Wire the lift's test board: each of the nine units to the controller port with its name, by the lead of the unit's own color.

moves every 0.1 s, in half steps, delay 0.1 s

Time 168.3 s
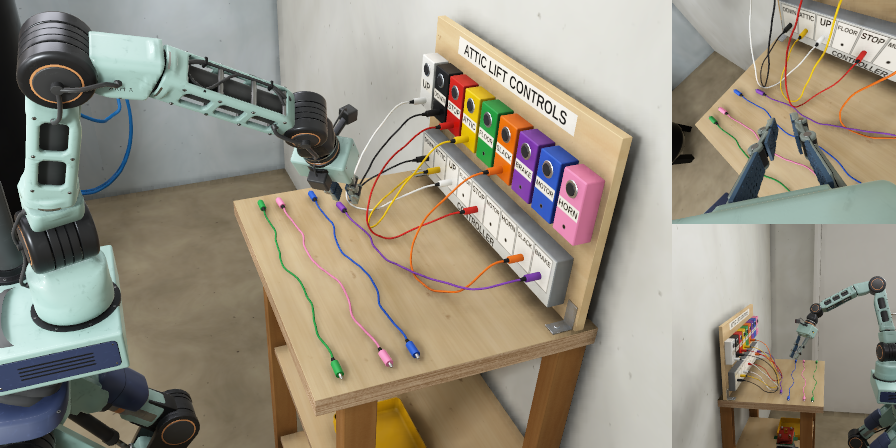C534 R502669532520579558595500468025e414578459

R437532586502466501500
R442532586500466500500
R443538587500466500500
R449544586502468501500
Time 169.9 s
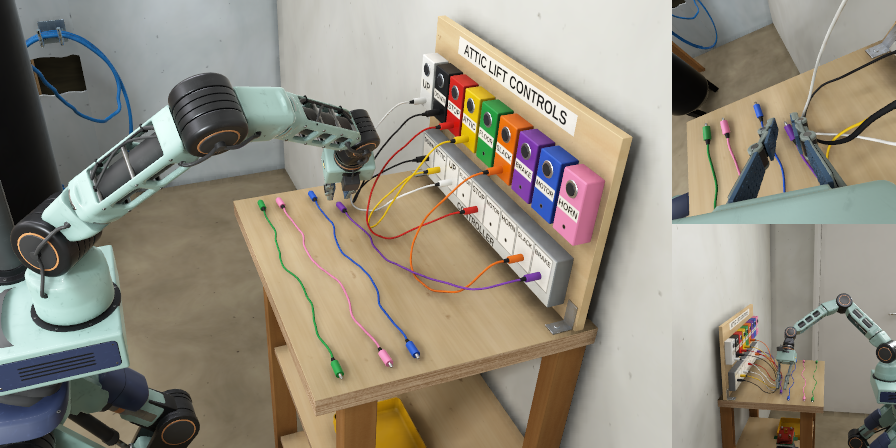C534 R501695575488579560598501518025e456603473

hold
hold
R503500495501490498500
R507500490501480498500
R509500489500476500500
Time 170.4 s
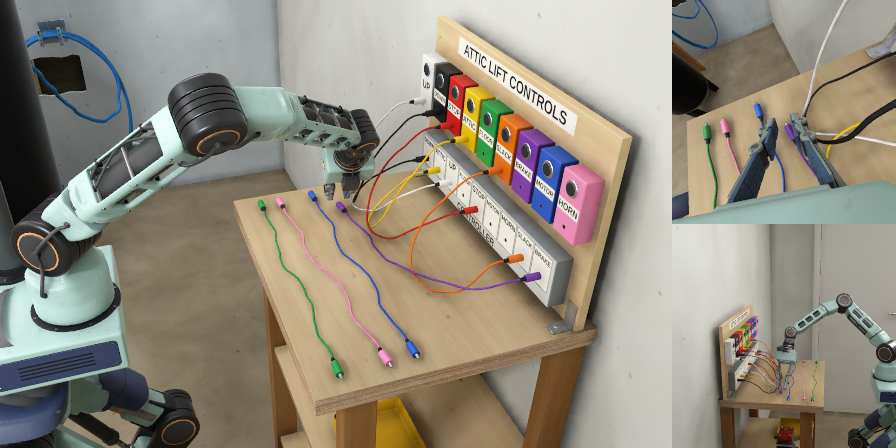C534 R501695575487579560598500521025e456603473

R508500491500474500500
R505502492500476500500
R507504490500482500500
R505504492500488500500
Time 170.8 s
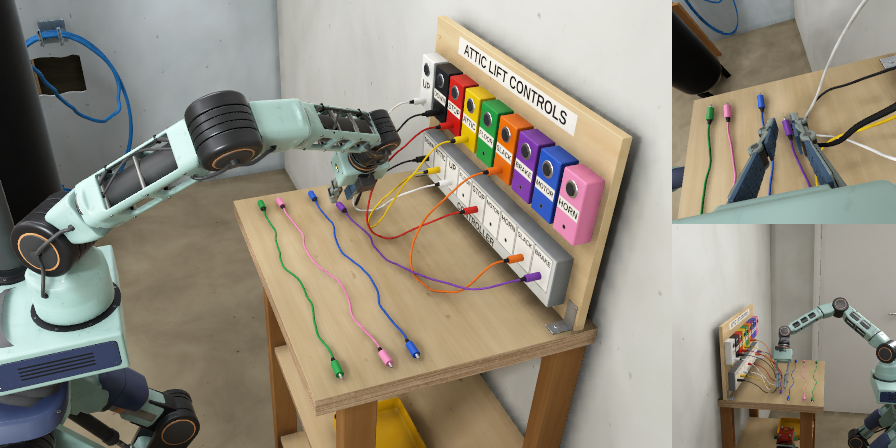C534 R502695572476579557592500539025e461609474

R504508493500492500500
R502514497
R501518498
R500520500
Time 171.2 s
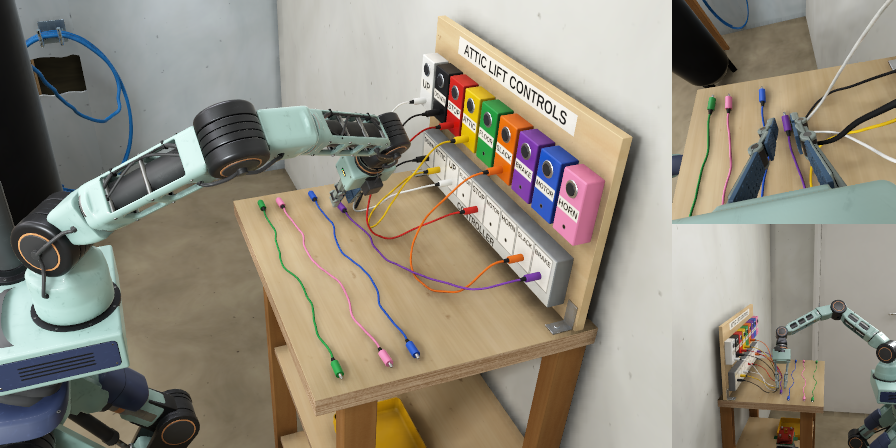C534 R503696571472578555589500545025e463613474

R501520498
R501518498
R501512498
R500506500
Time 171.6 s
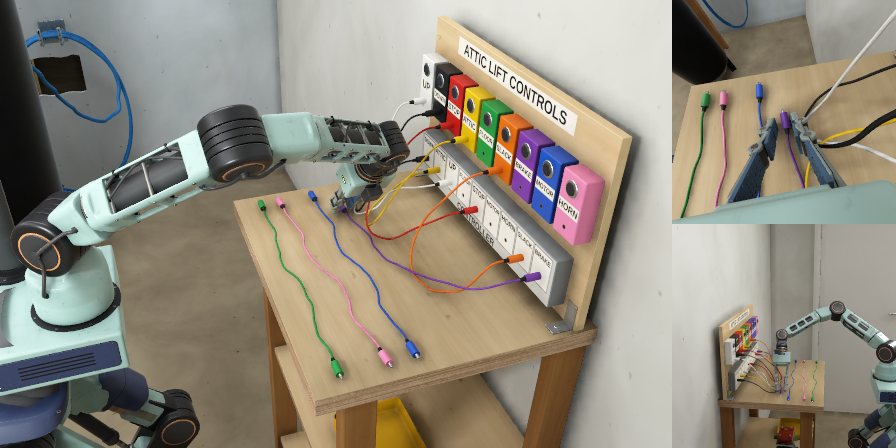C534 R503700571472578556589500545025e464614474

hold
hold
hold
hold
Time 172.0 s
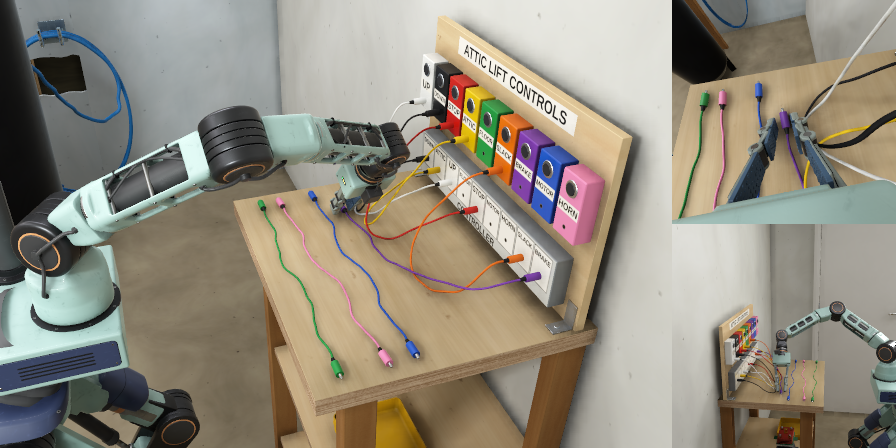C534 R503701571472578556589500545025e464614474

R500504500500500500475
hold
hold
hold
hold
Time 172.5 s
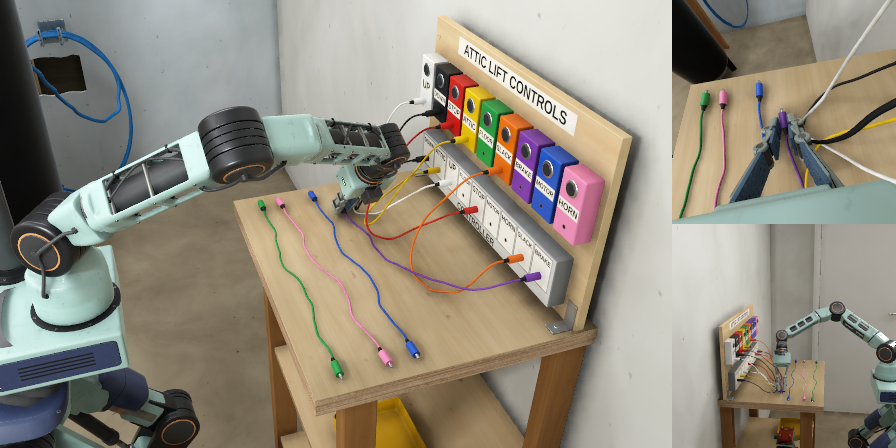C534 R503701571472578555589500545013e464615474

hold
hold
R496486495
R488462485
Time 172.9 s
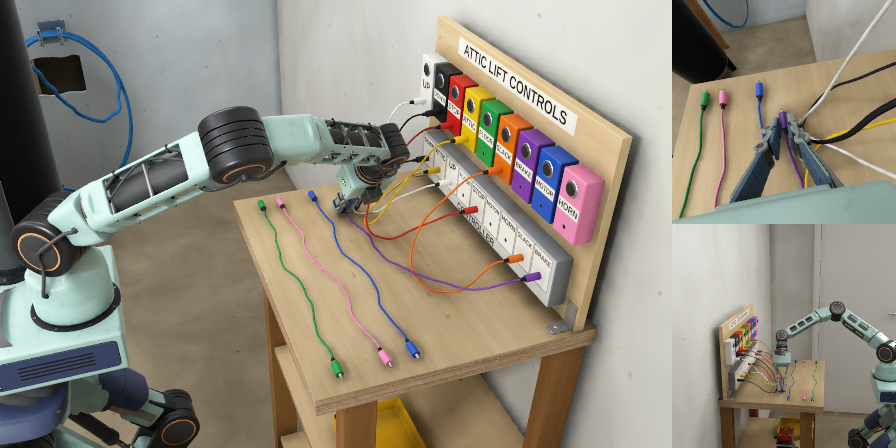C534 R503701571472578555589500545013e464615474

R472444470500506500500
R458444451500516500500
R455448440500526500500
R464452434499532502500
